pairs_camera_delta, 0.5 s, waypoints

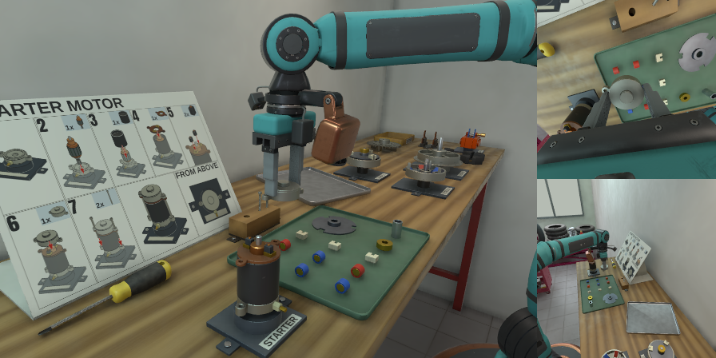R 25 8 640, -3 95 30, 64 -21 74, 55. Camera 339, 3 -96 -29

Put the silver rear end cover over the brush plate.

position x=-30 y=+19 z=-143 rotation rx=+0.2 ry=-16.2 rz=-5.1 grip=-5
